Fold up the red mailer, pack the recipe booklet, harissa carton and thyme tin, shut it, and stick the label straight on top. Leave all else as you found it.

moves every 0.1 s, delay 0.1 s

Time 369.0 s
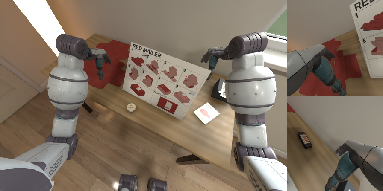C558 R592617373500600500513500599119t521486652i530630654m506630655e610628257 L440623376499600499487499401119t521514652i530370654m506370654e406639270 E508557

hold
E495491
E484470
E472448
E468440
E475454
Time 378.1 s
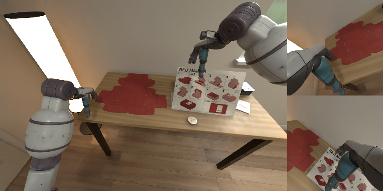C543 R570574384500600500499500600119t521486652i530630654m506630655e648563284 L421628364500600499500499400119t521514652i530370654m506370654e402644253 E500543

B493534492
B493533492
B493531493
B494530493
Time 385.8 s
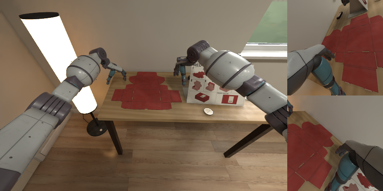C543 R564617420505599491487510599119t522478648i530625655m506626654e626577302 L446637440488599496419488443119t521522648i530374655m506373655e409584318 E500543

R494542532499496498500t500511504i500492500m500489500 L501531504501501501500t500490504i500509500m500511500
R494544529t500511503i500492500m500489500e472509516 L499517501t500489503i500509500m500511500
R496544520501498499500t500509501i500490500m500489500 Lt500489502i500510500m500511500
R499545510501499499500t500508501i500489500m500489500 Lt500490501i500510500m500511500
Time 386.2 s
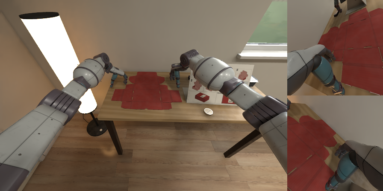C543 R562634433507599488483513598100t522492653i530613655m506612654e613581310 L447646442487599497417488445101t521509653i530387655m506388654e418583322 E500543

R501534503t500508500i500489500m500489500 Lt500490500i500510500m500511500
R500517500t500509500i500489500m500489500 Lt500490500i500511500m500511500
Rt500511500i500490500m500489500 Lt500490500i500511500m500511500
R500499500t500511500i500490500m500494500 Lt500490500i500511500m500510500
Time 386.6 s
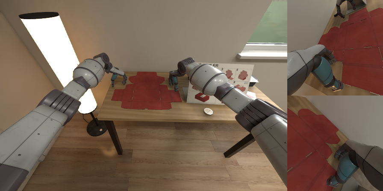C543 R562645435507599489482512598075t522503653i530599654m506598654e608585310 L447646442487599497417488445074t521496653i530401655m506402655e417583322 E500543

Rt500511500i500495500m500495500 Lt500489500i500505500m500505500
Rt500511500i500495500m500497500 L500500500t500489500i500504500m500503500
Rt500511500m500497500 Lt500489500
Rt500511500 Lt500489500
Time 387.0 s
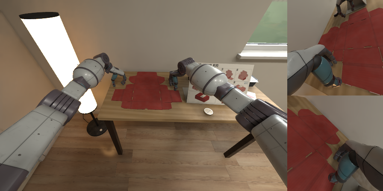C543 R562645435508599489483512598054t522516653i530591654m506591654e608585310 L447646442487599497417488445053t521483653i530409655m506409655e417583322 E500543

Rt500503500i500497500m500498500 Lt500497499i500504499m500502499
Rt500508499i500493499m500496499 Lt501492499i500508499m500504499
R500504500t499501500i500501500m500501500 L500503500t500499500i501500500m499500500
R500511501t500501500i500501500m500501500 L500511501t500497500i500499500m500500501
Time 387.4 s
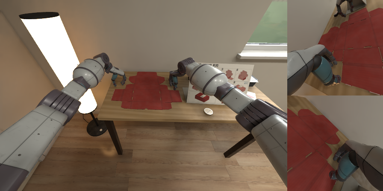C543 R562645435508599489483512598041t522525653i530586654m506588654e609585310 L447646442487599497417488445040t522474653i530415654m506412654e417583322 E500543

R500517502t500500501i500504501m500502501 L500517502t500501501i500496501m500498501
R500519502t500501500 L500519502i500498500
R500515502i500501500 L500515502
R499507501 L500508500
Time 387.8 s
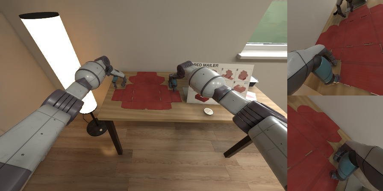C543 R562652435508599489482512598043t522526653i530590655m506590655e607588310 L446653442487599497417488445043t521474654i530411655m506411655e420584322 E500543

hold
hold
hold
Ri501502501
hold
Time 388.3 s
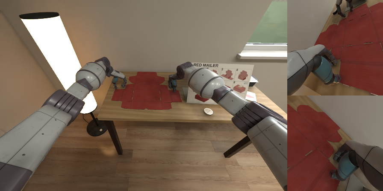C543 R562652436507599490483511598043t522526653i530589654m506590655e606588310 L446653442487599497417488445043t521474654i530411654m506410655e421584323 E500543

L499502501
Li500499501
hold
Ri500503500 L500502501
Li499498500
R499503499
R495503494 L502502498
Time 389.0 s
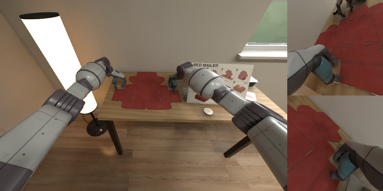C543 R562652436507599490483511598043t522526653i530589655m506590655e606589311 L446653443487599497417488445043t521474654i530411655m506410655e421584323 E500543

R490503487 L504502494
R490503479e515503490 L506502492
R495503473 L506502490500500500500
R500503471i501499500 L505502484e478516486
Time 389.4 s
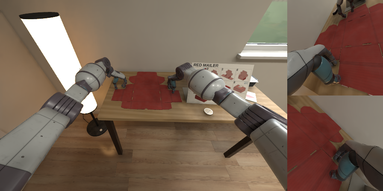C543 R559652431507599490483511598044t522526653i530592655m506590655e610589308 L448653441487599497417488445043t521474654i529410655m506410655e419587321 E500543

R500503470 L502502476i501499500e470520480
R500503470i500497500 L499502471
R500503470i500497500 L499502470
R500503471i500497500 L499502470i501500500
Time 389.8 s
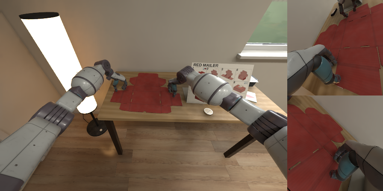C543 R559652419507599491483511598044t522526653i530592655m506590655e619591301 L449653432487599498418488445044t522474654i529409655m506410655e408595313 E500543

R500503471 L500502470
R500503471i500498500 L500502471i501501500
R500503471 L500502471
R500503472 L499502471i500501500
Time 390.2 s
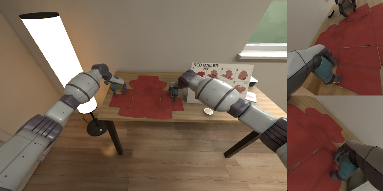C543 R558652408507599490483511598043t522526653i530589655m506590655e626593294 L449653420487599498418488445044t522474654i530409655m506410655e397602304 E500543

R500503473498499500500e515498486 L499502471
R499503473e515497487 L500502472
R500503473e514498486 L500502473499500500500
R500503474 L499502474
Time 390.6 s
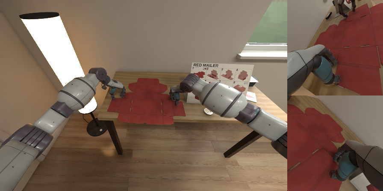C543 R558652397507599490482511598042t522526653i530589655m506590655e633592287 L448653408487599498418489445043t522474654i530410654m506410655e389606295 E500543

R500503475i500501500 L499502474
R499503477 L499502475
R500503478 L500502475
R500503479 L500502477
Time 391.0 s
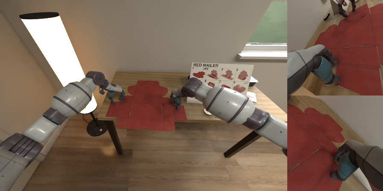C543 R558652387507599490482511598043t522526653i530590654m506590655e637593282 L448653398487599498418489444043t522474654i530410654m506410655e382609288 E500543

R500503481 L500502478
R500503487 L500502480e487500487
L500502481
L500502488
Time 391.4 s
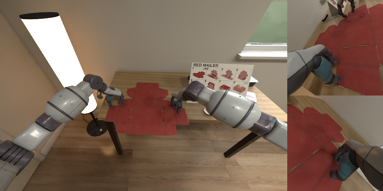C543 R558652380507599490482511598043t522526653i530590654m506590655e640592278 L448653389488599498418489444043t522474654i530410654m506410655e377610282 E500543

hold
hold
hold
R500494499 L501494500
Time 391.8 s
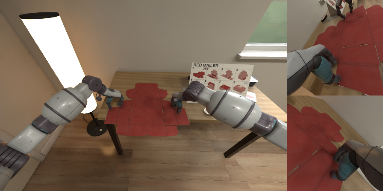C543 R558652380507599490482512598043t522526653i530590654m506590655e641592278 L448653386488599498418489444043t522474654i530410654m506410655e375610280 E500543

R500486499 L501485499i500500501
R500479500e503489504 L500479500
R501480499 L500480500i499500500
R500487500 L500487500
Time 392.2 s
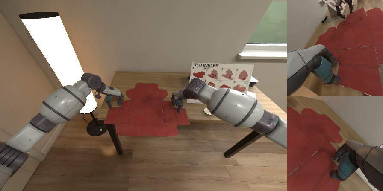C543 R558648379507599489482512598043t522526653i530590655m506590655e641590278 L448648385487599498418488445043t522474654i530410655m506410655e374608280 E500543

R500496500
Li501500500
hold
B499500500
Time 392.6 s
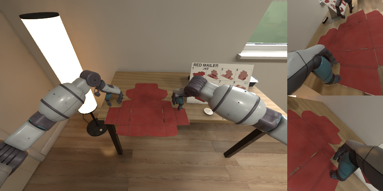C543 R558644379507599489482512598043t522526653i530590655m506590655e642589279 L448645385487599498418488445043t522474654i529410655m506410655e374607281 E500543

B490499499
B476498497
B463497495
B461497495
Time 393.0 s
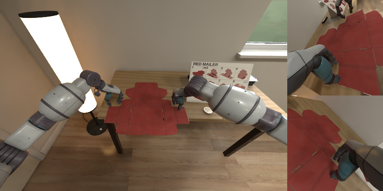C544 R558645378508599488482513597043t522526653i530590655m506590655e642588277 L448646384487599497418488445043t522474654i530410655m506410655e374607279 E500543

B470497496
hold
hold
hold
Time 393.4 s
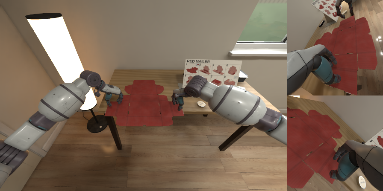C543 R558643380507599490482511598043t522526653i530590655m506590655e641589282 L448644387487599499418489444043t522474654i530410655m506410655e374608284 E500543

hold
hold
hold
hold
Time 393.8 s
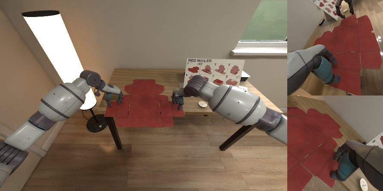C543 R558644379508599489482513598043t522526653i530590655m506590655e642589279 L448645385487599497418488445043t522474654i530410655m506410655e374607281 E500543

hold
hold
hold
R486498486507500503500 L514499510500505499500
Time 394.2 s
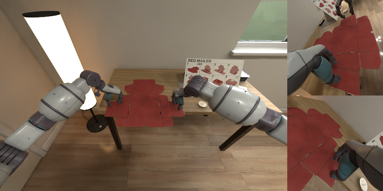C544 R558644379507599489482513598043t522526653i530590655m506590655e642589278 L448645385487599497418488445043t522474654i530410655m506410655e374607281 E500543

R472497474514499506500 L529501523500510497500
R466499467517499508500 L538502529500512496500
R466498468517499509500 L537502530500512497500
R465498468517499508500 L536501529500512497500
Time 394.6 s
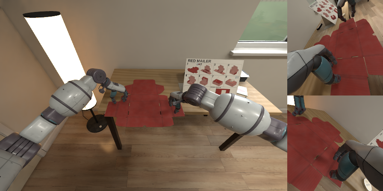C543 R549644372501600504481496598043t522526653i530590655m506590655e645593272 L457646393491600498412491454043t522474654i530410655m506410655e383608290 E500543

R464498467517499508500 L535500529501512496500
R464499467517499508500e499525473 L535501528501512496500
R465499467517499509500e495527473 L535502528501512497500
R465499468518499509500e491532471 L530507524501510497500
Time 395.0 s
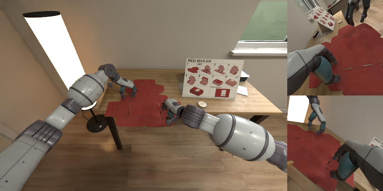C543 R534642359490596528482471594043t522526653i530590655m506590655e645602261 L472646405496600499405496471043t522474654i530410655m506410655e400605303 E500543

R464500468518499508500e486536469 L523513518501508498500
R464501469517499508500 L512518510
R465503471517499508500 L504518504
R472515480514499506500 L499514500500500500500
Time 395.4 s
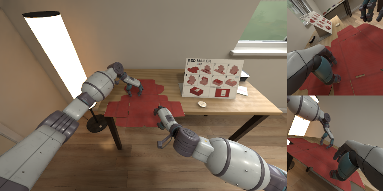C543 R519642347479584550486447584043t522526653i530590655m506590655e640615248 L482651413499600500402499482043t522474654i530410655m506410655e413602311 E500543

R479527491511499505500e479530474
R488536503e483521484
R496537510e487514491 Li499500500
R500523509e493506497 Lt500499500
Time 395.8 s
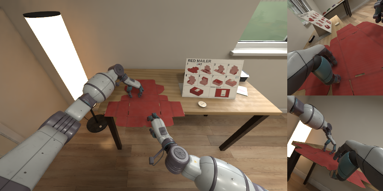C543 R510650343473574562489434574043t522526653i530590655m506590655e632628238 L483653413499600500402499482043t522474654i530410655m506410655e414603311 E500543

Lt499499499
hold
hold
L499503500
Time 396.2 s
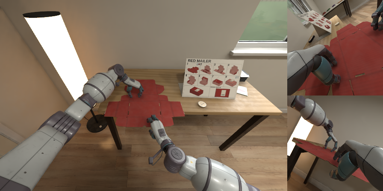C543 R510656345472574562489434574043t522526653i530590655m506590655e630629237 L483654413499600500402499482042t521473653i529411655m506410655e414603311 E500543

Li500499500
R499500501
R499500502
hold
hold
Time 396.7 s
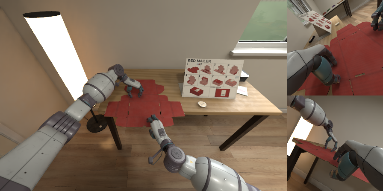C543 R510656346472574562489434574043t522526653i530590655m506590655e630630237 L483654413499600500402499482042t521473653i529411654m506410655e414603310 E500543

Li501499500
hold
R500499506 L499503500t500501501
R501498515 L499504500500500500500
R501488519 L499505500500500499500i500499500
R500472515e503491519 Lt501501500
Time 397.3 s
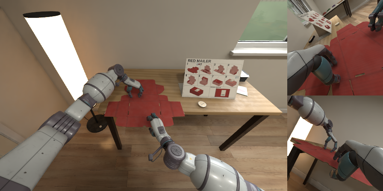C543 R510655350472574562489434574043t522526653i530590655m506590655e629630239 L483654413500600500402500482043t521473653i530410654m506410655e414603311 E500543

R499458510e507487522 Li499500500
R500455509e507486523
R500456512e505486524 Li500501500
R500457517e503486527 Lt500502500
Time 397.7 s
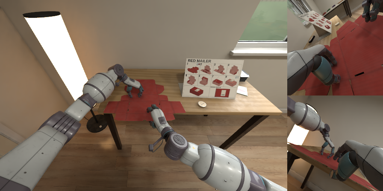C543 R510639354472574562489434574044t521525653i530590655m506590655e631625247 L483654413500600500402500482043t521473653i530410654m506410655e414603311 E500543

R499458521t500502500e501486528
R500461524e499485529
R500461527t500503500e498485530 Lt500501501
R500465530e496485530
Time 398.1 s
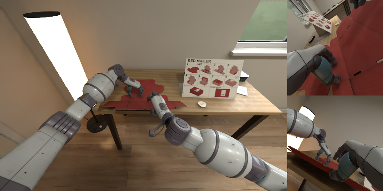C543 R510622363472574561489434574045t521524653i530590655m506590655e632619259 L483654413500600500402500482043t521474653i530410654m506410655e414604311 E500543

R499468533t500504500e495485530
R500469535e494484530 Lt501502501
R500477528e495488523 Li500501501
R500488515t501503500e497494511
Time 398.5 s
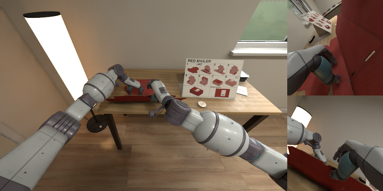C543 R510608376472574561489434574043t521526654i530590655m506590655e630613271 L483654413500600500402500482042t521473653i530410654m506410655e414603311 E500543

R496503496e498504498
R490517479e496515487 Lt500503500
R485528469e493522481
R483532468t501502499e490525479
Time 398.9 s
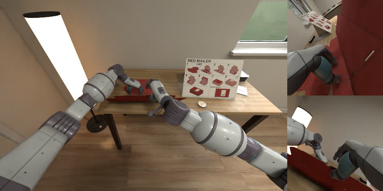C543 R507611372472574561489434574042t521527654i530590655m506590655e628614272 L483653413500600500402500483042t521473654i530411655m506410655e414603311 E500543

R481533470e488525480 Li500499499
R479535474t501501499e485525481
R478536476e483525481
R478537478t500499500e482524481
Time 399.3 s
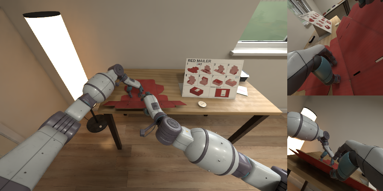C543 R500625360472574562489434574041t522528653i530590655m506590655e624624264 L483654413500600500402500483042t521473653i530411654m506410655e414604311 E500543

R482536481e485520482 L499498498
R490531488t500498501e492513483 L499484495
R497528492e498508484 L502477485500501499500t500501500
R501527492e500506485 L506482471499503499500t500499500
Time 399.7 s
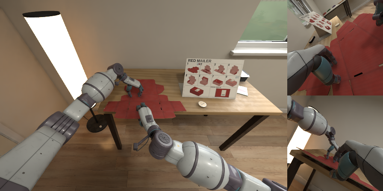C543 R494639353472574562489434574043t522527653i530590655m506590655e618632255 L483650412500600500402500482045t521476654i530410654m506410655e413603310 E500543

R501528491e500507485 L508495460498505500500
R501527493e499507486 L508498458498505500500t500498500
R500527493e498506486 L508504463498504500500
R500528492e497506486 L506513474498503500500
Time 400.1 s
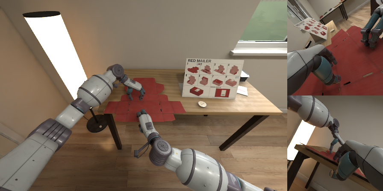C543 R494650350472574562489434574043t522526654i530590655m506590655e618635249 L486646396500600499401500488043t522474654i530410654m506410655e405607304 E500543

R500522493e498505489 L504519486
R500511497e498503495 L501521494499501499500
Re499501499 L500517499
hold
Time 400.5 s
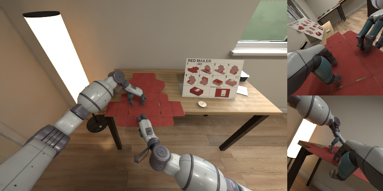C543 R494657347472574562489434574043t522526654i530590655m506590655e617637245 L487653391500600498400500491043t522474653i530410654m506410655e403612299 E500543

L500506500
hold
Lt499500500
L500507500500500500500
L500508500t498500500
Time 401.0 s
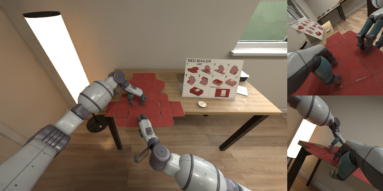C543 R494657348472574562489434574043t522526654i530590655m506590655e617637245 L487653391500600498400500491043t522474653i530410654m506410655e404612300 E500543

L500509500500500500500
Lm500499500
hold
hold
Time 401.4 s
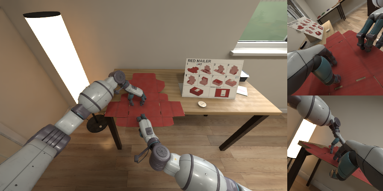C543 R494657348472574562489434574043t522526654i530590655m506590655e617637246 L487654391499600498400499490043t522474653i530410654m506411654e404612300 E500543

R500496508 L499510500499501501500i500500501
R500489514
R500481515e500494515 Lt498500500
R499475511e502493516 L499511500500500501500m500499501
R500472513e501492518
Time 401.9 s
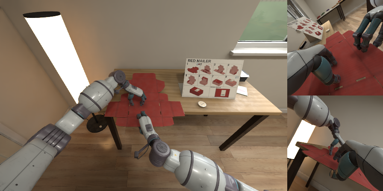C543 R494653351472574561489434574045t522524654i530590655m506590655e617636249 L487654391499600497400499491043t521474653i530411655m506410654e404612301 E500543

R500473517501500500500t500505499e500493519 Lm500499501
R500475522503501501500t500507499e498494517 Li500498501
R501479525505501502500t499508499
R501484526507501502500t499510499 Lt500499499i500498500
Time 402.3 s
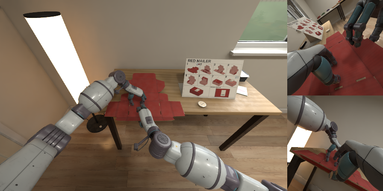C543 R494642357472573563490433573049t522521654i530590655m506590655e617633256 L487654391499600498400499491043t521474653i530411655m506411654e404612301 E500543

R501490526509501502500t499510499 Li500497500
R501496527510502503500t499510499
R502500527511502503500t500510499e487510497 Lm500498501
R502505526511502503500t500510498e486510496
